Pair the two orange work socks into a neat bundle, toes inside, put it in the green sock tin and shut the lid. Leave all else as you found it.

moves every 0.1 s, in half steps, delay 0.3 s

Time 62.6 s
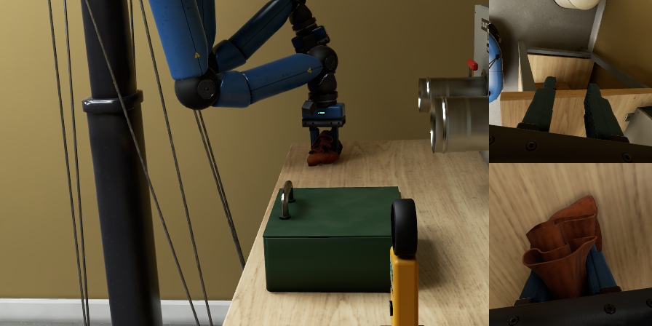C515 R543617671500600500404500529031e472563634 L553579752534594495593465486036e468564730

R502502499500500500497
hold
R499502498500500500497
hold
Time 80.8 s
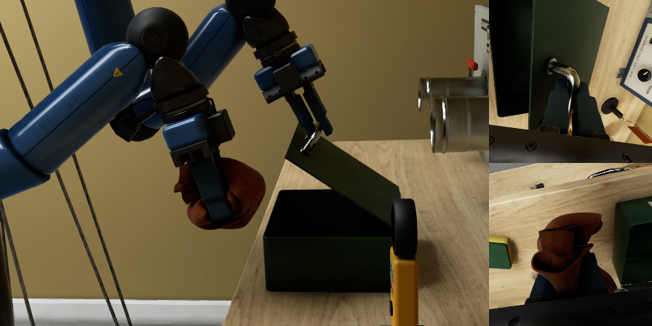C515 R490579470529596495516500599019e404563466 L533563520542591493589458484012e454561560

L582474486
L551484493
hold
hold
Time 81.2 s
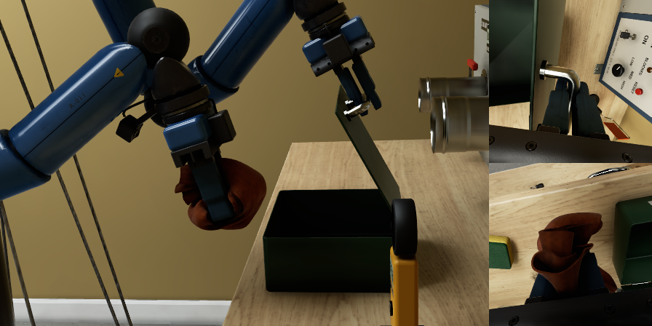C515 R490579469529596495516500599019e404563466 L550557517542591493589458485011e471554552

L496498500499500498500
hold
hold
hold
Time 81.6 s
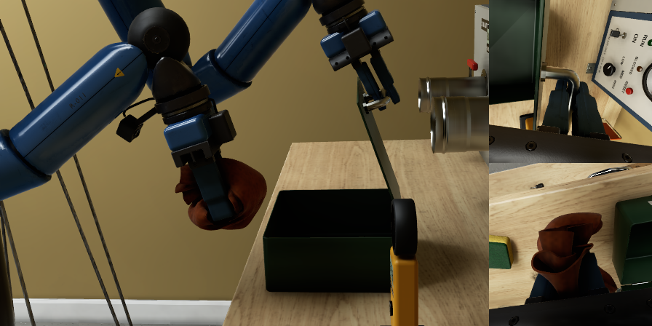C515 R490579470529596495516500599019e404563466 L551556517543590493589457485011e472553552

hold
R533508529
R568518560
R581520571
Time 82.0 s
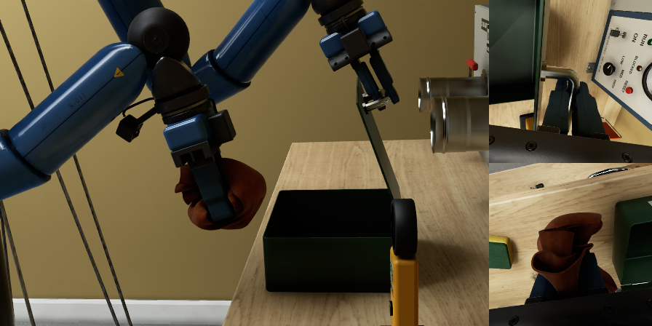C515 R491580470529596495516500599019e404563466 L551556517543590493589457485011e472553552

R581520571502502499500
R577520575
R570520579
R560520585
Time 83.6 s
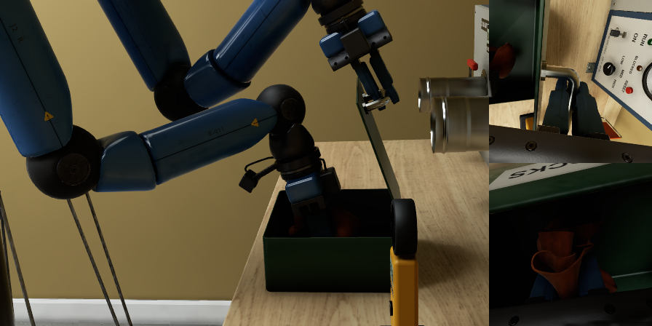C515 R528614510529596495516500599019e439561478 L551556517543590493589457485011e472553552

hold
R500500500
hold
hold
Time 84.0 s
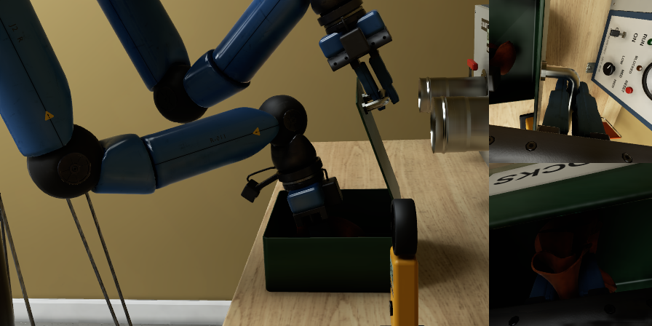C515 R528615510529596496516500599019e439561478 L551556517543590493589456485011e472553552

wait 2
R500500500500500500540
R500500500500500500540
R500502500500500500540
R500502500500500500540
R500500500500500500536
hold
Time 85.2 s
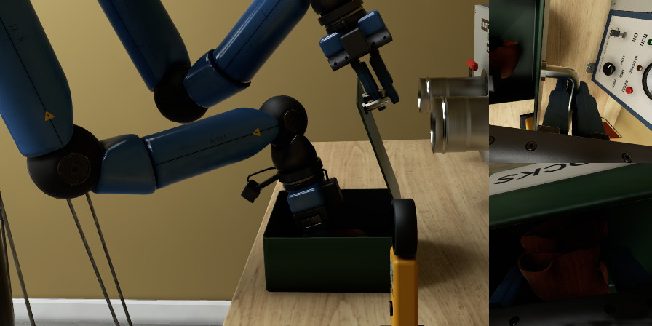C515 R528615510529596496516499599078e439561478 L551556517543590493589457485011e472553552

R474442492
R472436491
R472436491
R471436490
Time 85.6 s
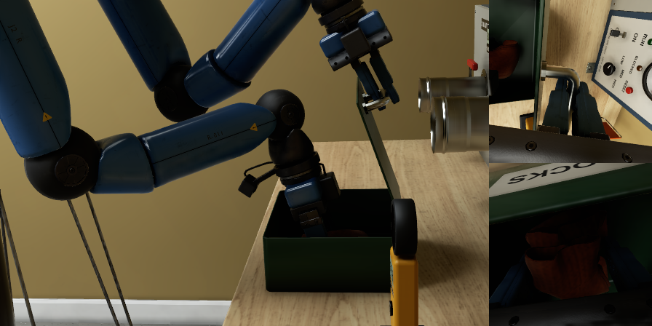C515 R525608509529596496516499599078e436562477 L551556517543590493589457485011e472553552

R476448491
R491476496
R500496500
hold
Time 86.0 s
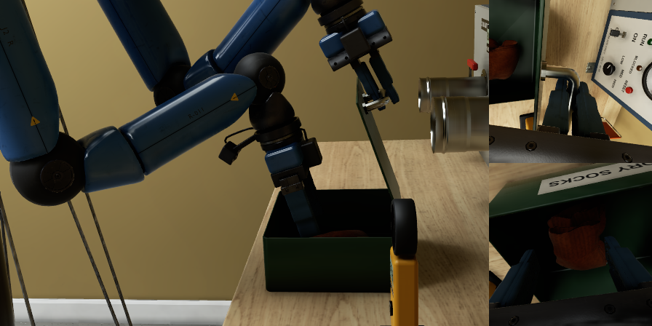C515 R519595507529595496516499599078e433562475 L551556517543590493589456485011e472553552

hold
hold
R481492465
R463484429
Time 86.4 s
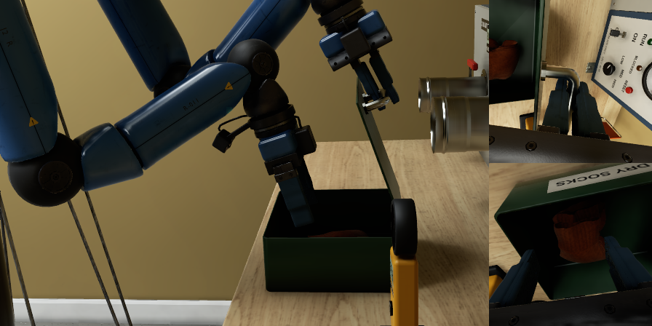C515 R519594507529596496516500599078e433562475 L551556517543590493589457485011e472553552

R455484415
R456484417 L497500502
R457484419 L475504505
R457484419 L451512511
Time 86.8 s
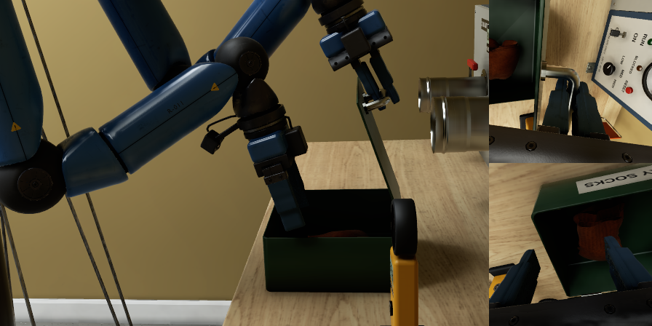C515 R512591494529596496516499599078e425564470 L551556517543590493589457485011e472553552

R457484419 L428524515
R456484417 L414536516
R457484419 L412550517
R457484419 L417560517
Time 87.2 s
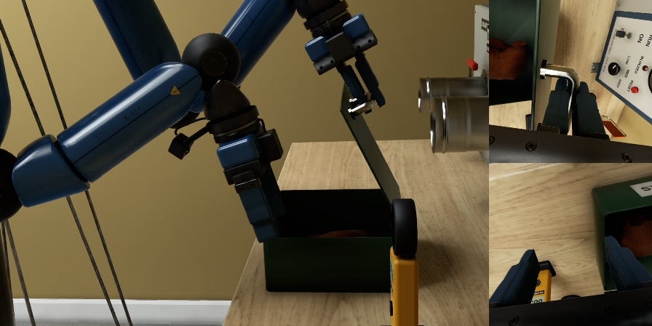C515 R503588476529596496516499599078e413564467 L542559518544590493588456485012e464557555

R458484418 L429566514
R462486425 L443568513
R476492456 L455566510
R494496485 L466560509
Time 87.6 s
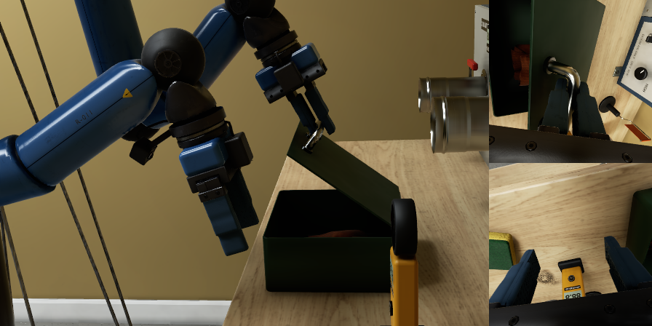C515 R493584457529596496516499599078e405563469 L524571521544590492588456485012e445563565

L475550505
L482540506
L489530504
L492520502
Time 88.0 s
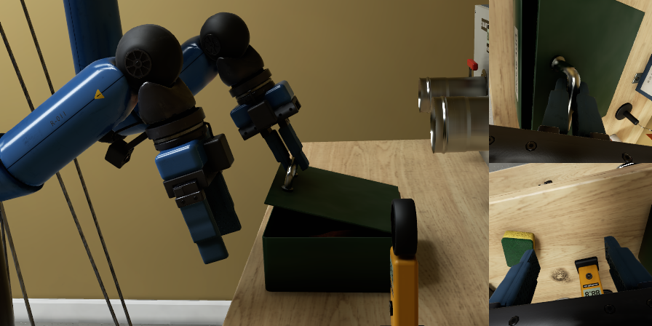C515 R490583452529596496516499599078e404563470 L516585523543590493588456485012e434564573

L497514502
L497510502
L498506501
L498506501
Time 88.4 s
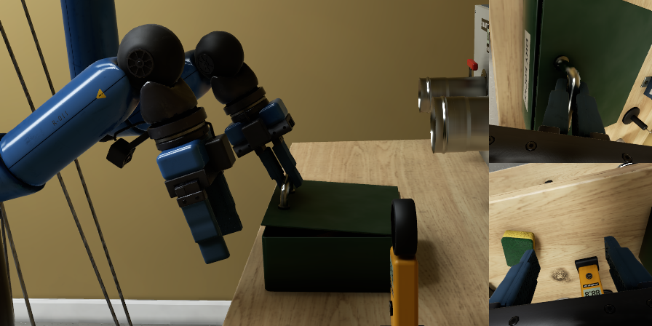C515 R490583452529596496516500599078e404563470 L514589523543590493589456485011e432564576

L498504501
L498506501
L498506501
L498504501
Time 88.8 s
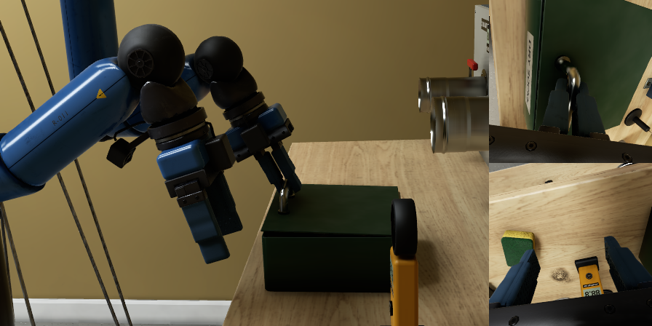C515 R490583452529596496516500599078e404563470 L514590523543590493588456485011e431564576

L498504501
L498504501
hold
hold
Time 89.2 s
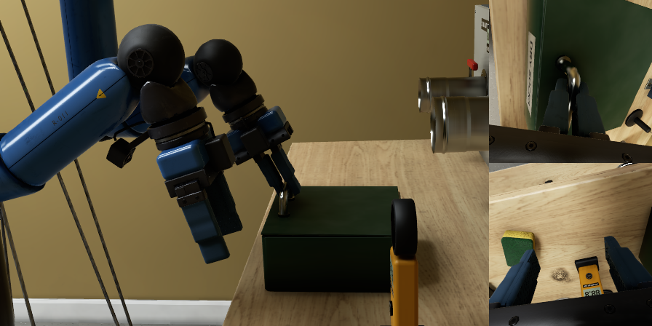C515 R490583452529596496516500599078e404563470 L514592523543590493589456485011e430564577

L500502500501500502525
hold
L500500500500500500500
hold
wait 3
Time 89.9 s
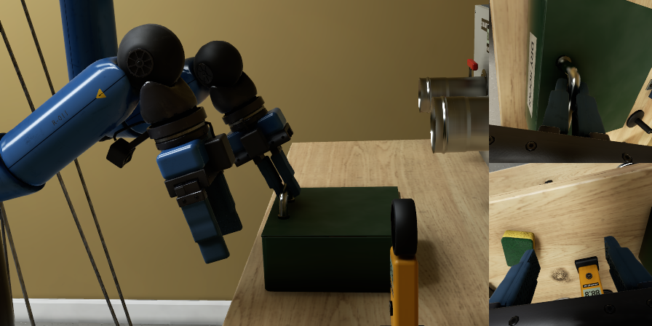C515 R490583452529596496516500599078e404563470 L514592523543590493589456485014e431564577

hold
L497494502
L484466505
L475438513
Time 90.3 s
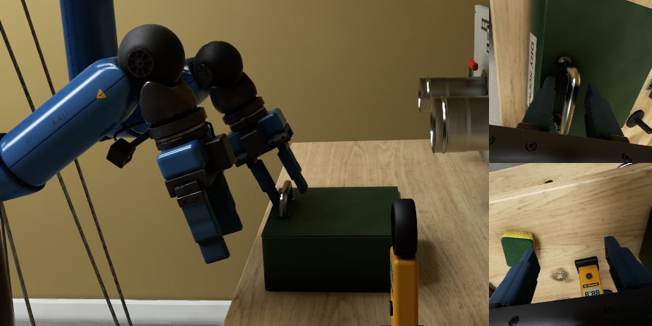C515 R490583452529596496516500599078e404563470 L514592523543590493589456485036e431564577

L479432536
L489442560
R498500501 L507460579
L523478593
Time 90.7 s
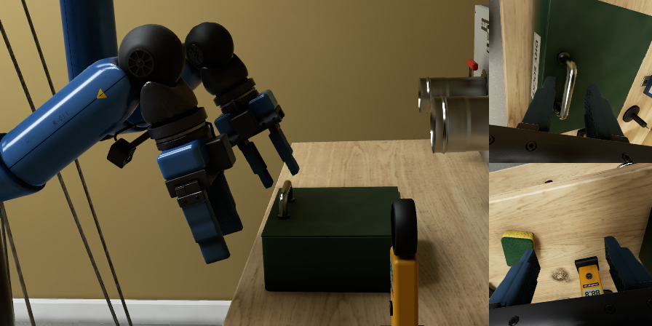C515 R490583451529596496516500599078e404563470 L509580529543590493589456485036e429564577

L528486599
L526486591
L516492555
L506498518
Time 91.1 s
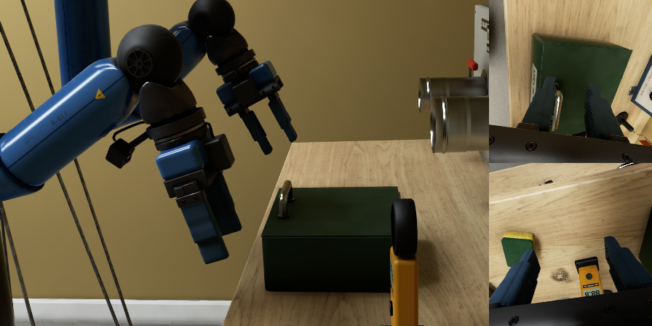C515 R490583452529596496516500599078e403563470 L513575547543590492589457485036e425564577

hold
hold
hold
hold
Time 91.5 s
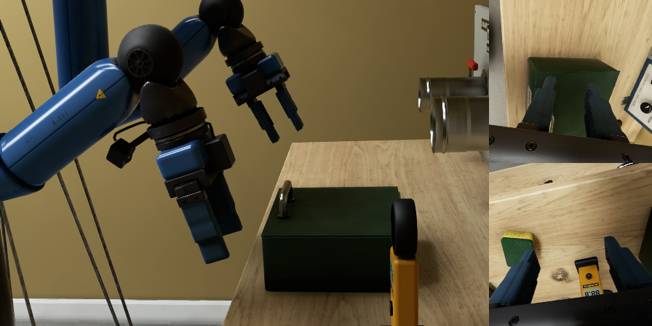C515 R490583452529596496516500599078e403563470 L515574554543590492589457485036e425564576

hold
hold
L500498500
hold
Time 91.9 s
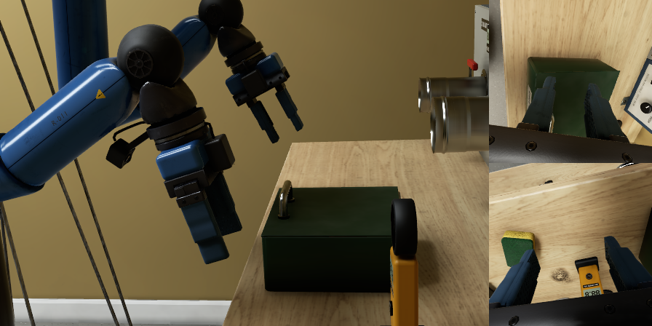C515 R490583452529596496516500599078e403563470 L515574554543590493589456485036e425564576

hold
hold
hold
hold
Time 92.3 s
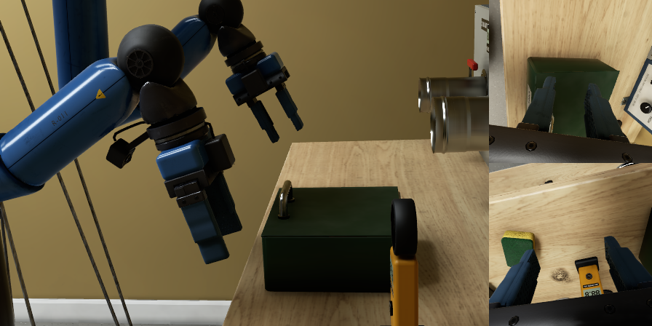C515 R490583452529596496516500599078e403563470 L515574554543590493589456485036e425564576

done
